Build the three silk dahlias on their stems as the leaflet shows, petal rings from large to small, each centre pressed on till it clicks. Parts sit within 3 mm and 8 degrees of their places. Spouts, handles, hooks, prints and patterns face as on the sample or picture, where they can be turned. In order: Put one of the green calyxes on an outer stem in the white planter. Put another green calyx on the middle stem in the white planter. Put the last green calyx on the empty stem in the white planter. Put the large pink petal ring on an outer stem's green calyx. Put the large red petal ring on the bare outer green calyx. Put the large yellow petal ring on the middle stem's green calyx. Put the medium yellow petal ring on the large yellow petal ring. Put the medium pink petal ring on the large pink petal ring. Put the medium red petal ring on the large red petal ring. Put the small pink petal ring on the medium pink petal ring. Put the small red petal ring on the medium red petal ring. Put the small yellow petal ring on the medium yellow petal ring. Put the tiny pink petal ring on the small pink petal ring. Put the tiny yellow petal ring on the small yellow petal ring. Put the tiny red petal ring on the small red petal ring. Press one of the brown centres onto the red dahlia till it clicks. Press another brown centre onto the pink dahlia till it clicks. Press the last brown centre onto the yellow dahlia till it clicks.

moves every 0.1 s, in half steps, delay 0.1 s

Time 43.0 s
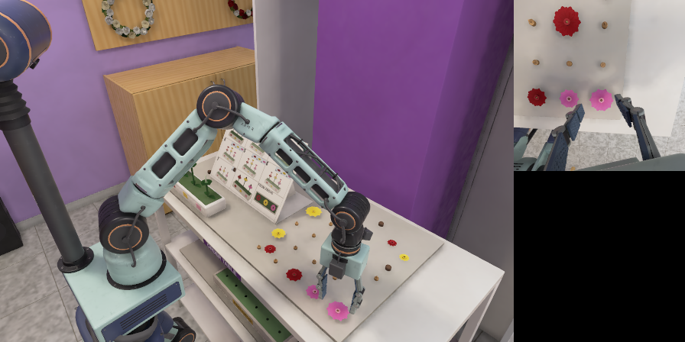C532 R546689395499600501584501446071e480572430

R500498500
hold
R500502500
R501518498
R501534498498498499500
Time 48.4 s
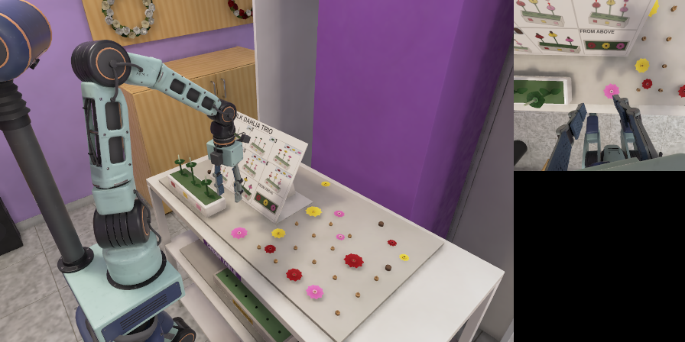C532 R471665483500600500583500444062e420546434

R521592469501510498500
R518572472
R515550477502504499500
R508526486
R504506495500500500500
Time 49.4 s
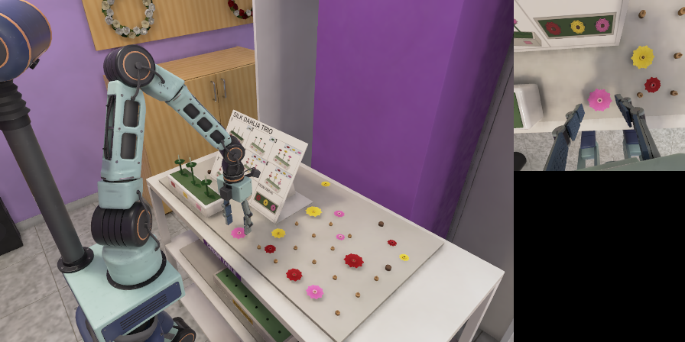C532 R478692474500600500578500438070e428553450

R500520500
hold
R500502500
hold
R500500500500500500481
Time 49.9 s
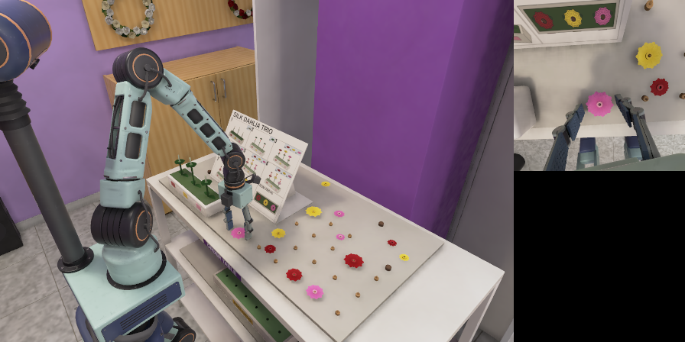C532 R478697474500600500578500438071e430555453

hold
hold
hold
R500500500500500500495
hold
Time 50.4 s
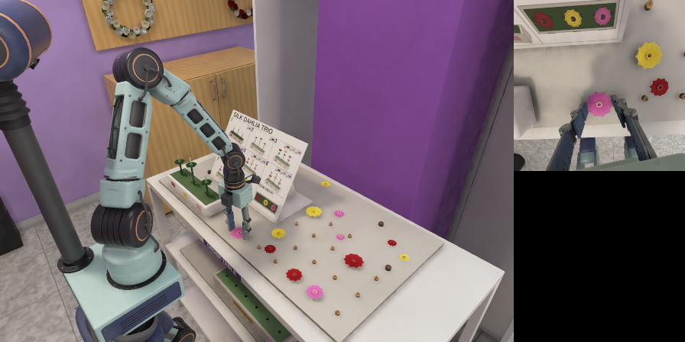C532 R478697474500600500578500438054e430555453

hold
hold
R500484500
R499466502e476486483
R491448510
R481436522498498499500
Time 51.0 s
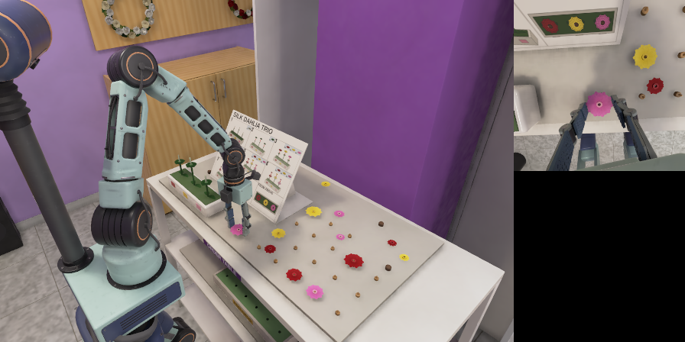C532 R477692474500600500578500438054e428554451

R474430534498496499500
R467428545500496500500
R461428551500496500500
R458432553500494500500
R458436555499494502500
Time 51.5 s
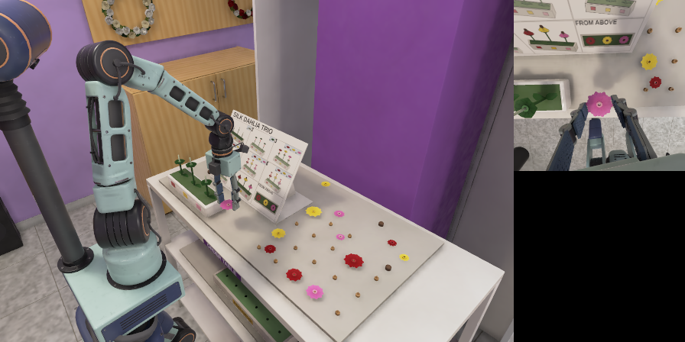C532 R469672485501600500580499440054e419548439

R455438558499494502500
R454442562
R451448563500496500500
R449462565500494500500e478506519
R451478563
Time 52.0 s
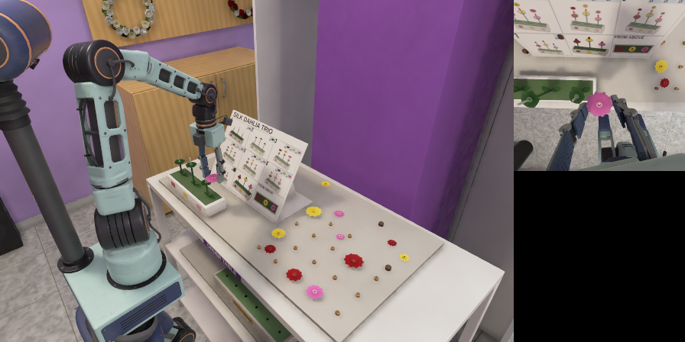C532 R457658500501600500583499444054e415546434

R461496551
R471510536
R486510519
hold
hold
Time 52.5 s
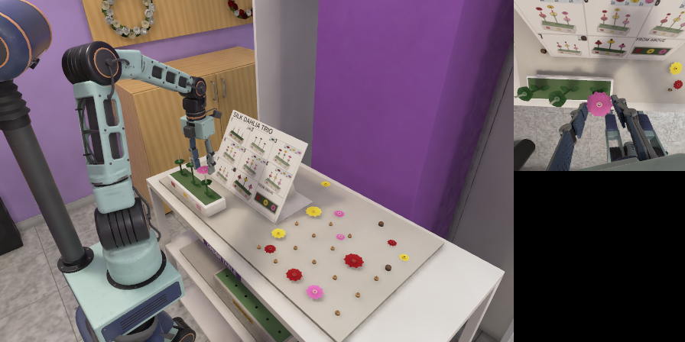C532 R447656512501600500584499445054e411549441

R501500498
R500502500
R500512500
R498522499
R498526499
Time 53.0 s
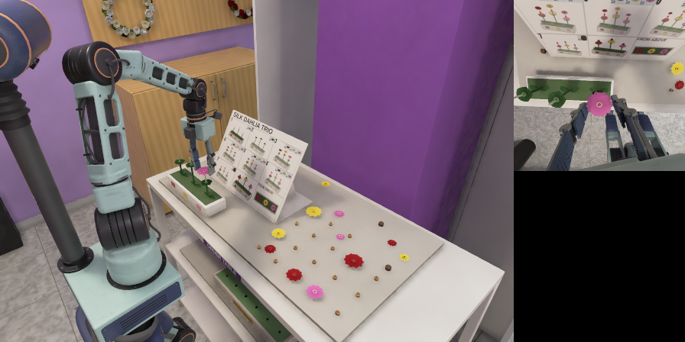C532 R448658512500600500584500445054e411549441

R500522500
R500512500
hold
hold
R500516500
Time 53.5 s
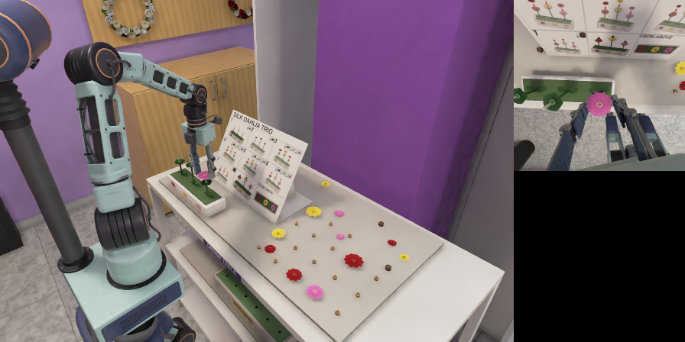C532 R447662512500600500584500445054e410550443

R500530500
R500530500
R500520500502500501512
R500510500
hold
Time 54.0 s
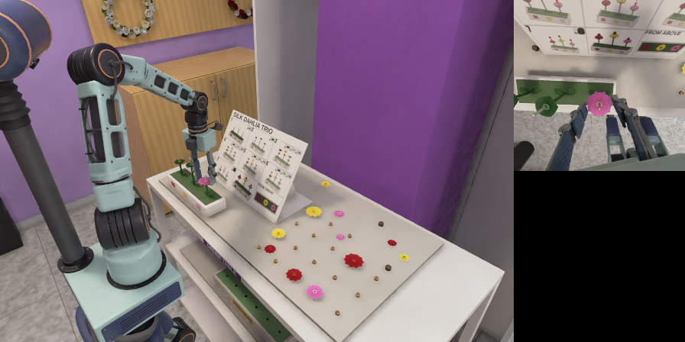C532 R447668512500600500584500445060e410551446

hold
R500496500
R500480500
R500462500
R500446500
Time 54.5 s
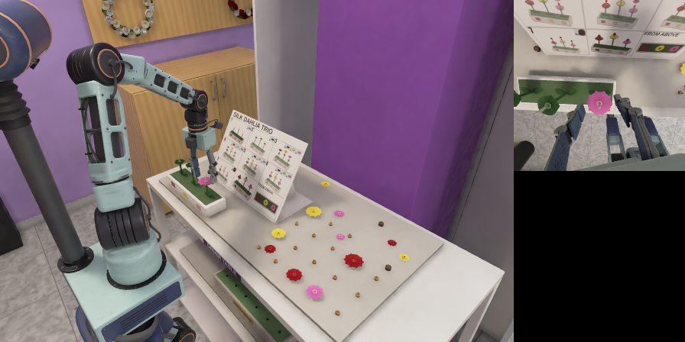C532 R447665512500600501584500445066e410551445

R507442496500498500504
R538460477e510492478
R568486457
R584506447
R588514444
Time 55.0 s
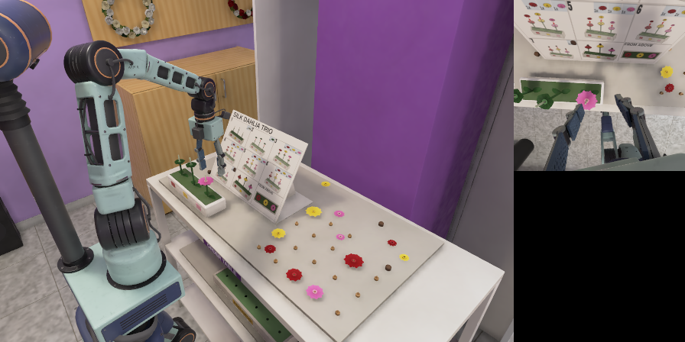C532 R458655505500600501584500446070e413548438

R586518445
R588520446
R588520446
R586522445
R588522446e531514531
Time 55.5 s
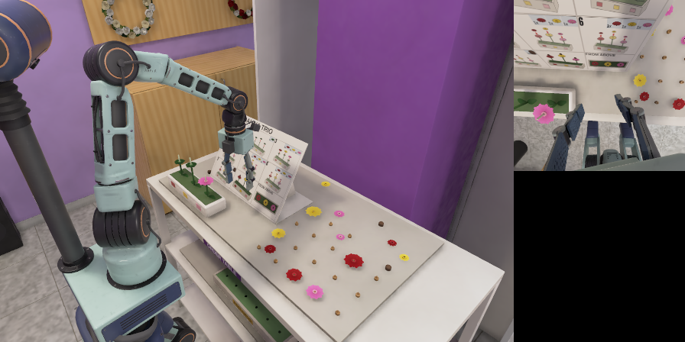C532 R482661490500600501584501446070e421548440

R585522447
R585522447
R586522445
R588524446
R588526446
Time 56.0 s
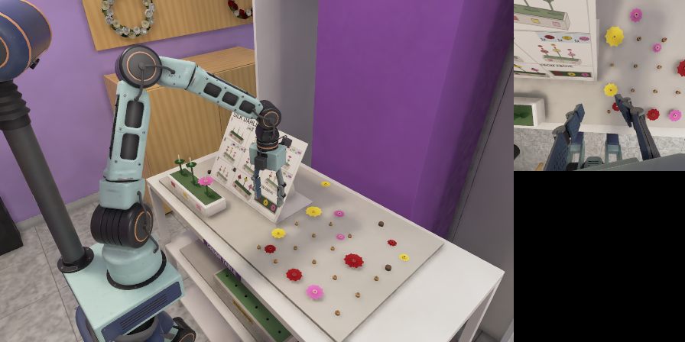C532 R506667475500600501584501446070e432553448

R585526447
R585526447e564534518
R585526447e567536515
R586526445e571538505
R586526445e571540499
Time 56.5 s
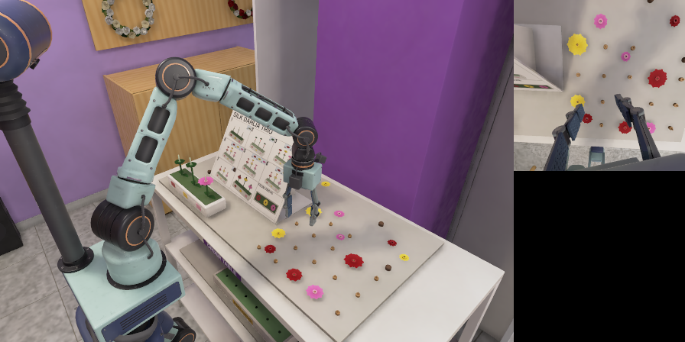C532 R528674462500600501584501446070e451562453

R585528447
R585528447
R584530447
R581532448
R576532453
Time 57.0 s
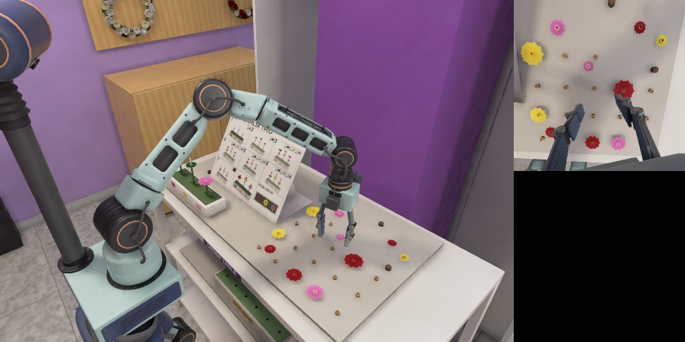C532 R554683446499600500584501446070e472575450

R560530463
R542526475
R522514488
hold
hold
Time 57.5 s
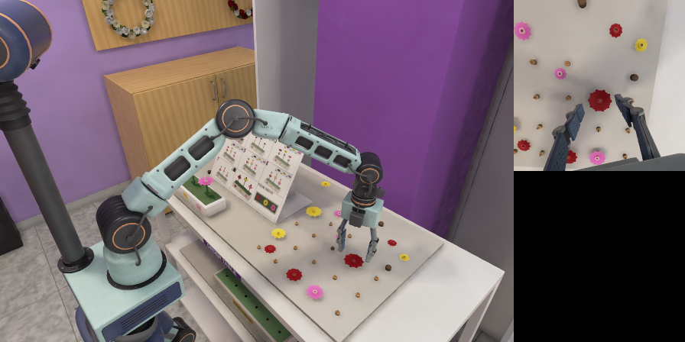C532 R566689438500600501584501446070e485586445

hold
R498518499e504510509
R499536498
R501534498
R500520500
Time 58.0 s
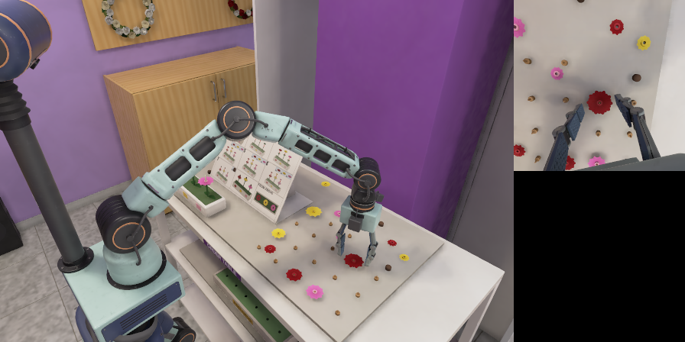C532 R566693438500600501584500446070e485587446

hold
R500502500
R500500500500498500481
hold
hold
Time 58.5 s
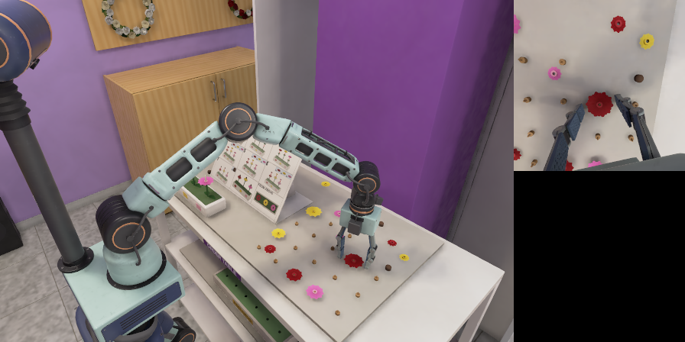C532 R566695438500600501585500447067e486588446

hold
hold
hold
R500500500500500500495
hold
hold
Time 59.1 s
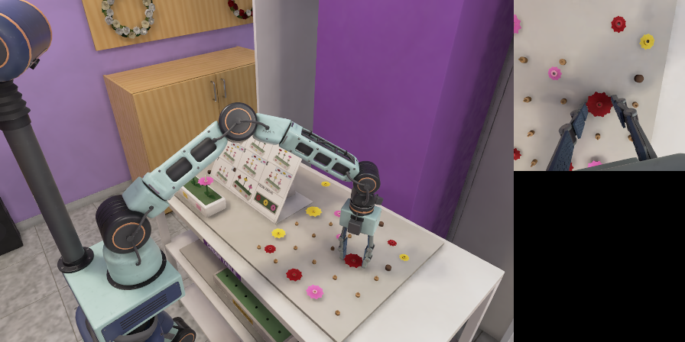C532 R566695438500600501585500447054e486588446

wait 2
R500484500
R495468503
R476454518
R452448536
R433448552
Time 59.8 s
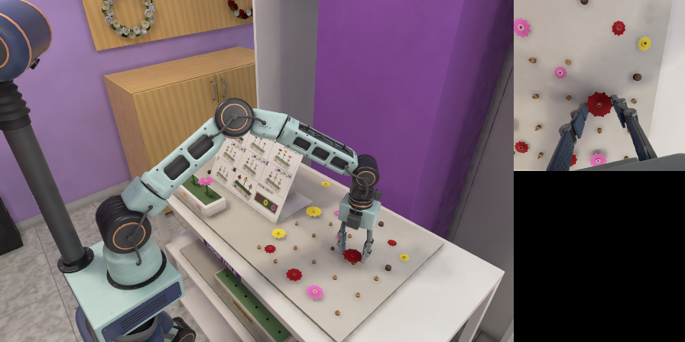C532 R564689440500600501585500447054e483584447

R424454557e429448530
R421460561
R418464562
R418466562
R418466562499500504500
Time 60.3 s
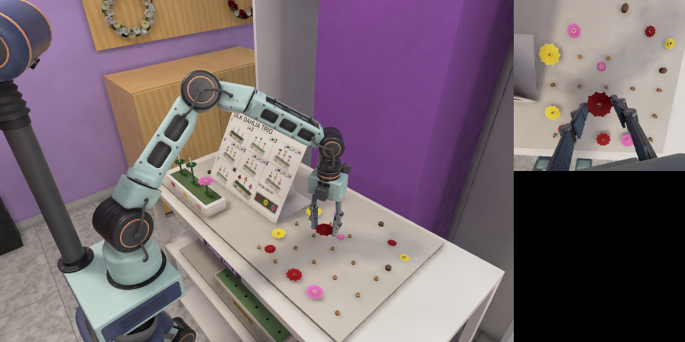C532 R543677455501600501585499447054e463569453

R418468564e431468510
R418472564e429472507
R416476564
R416476564499502502500
R416476564
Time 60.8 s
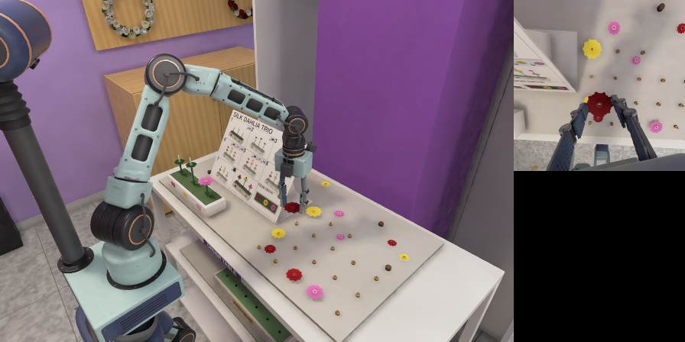C532 R520668473500600500585500447054e443559454

R418478564
R418478564e446484491
R416478564e448486494
R415478565
R417476566
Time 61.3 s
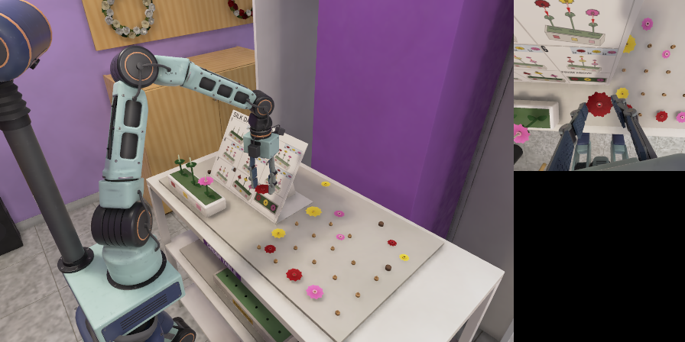C532 R497662490500600500584500446054e427554451

R418476564
R418474564
R415474565
R417476566e465504505
R418476564
